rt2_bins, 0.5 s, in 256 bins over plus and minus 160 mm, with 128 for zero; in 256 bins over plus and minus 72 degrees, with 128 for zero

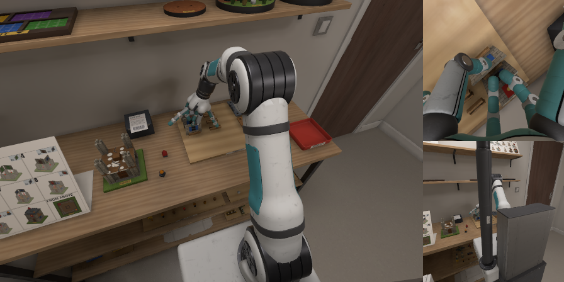R 661 50 101, 8 35 -94, 100 -1 8, 19, tips 0 -18 147, 112 -36 130, 11 14 146, -10 14 146, -112 -37 130. Base. Head -18 49. Camera 17 163 717, 62 -20 -76, -30 -95 0

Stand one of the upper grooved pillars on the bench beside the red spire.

0 107 180 148 118 117 153 192 128 122 128 128 128 128 132 133 128 124 133 128 127 128 127 128 128 128 128 128
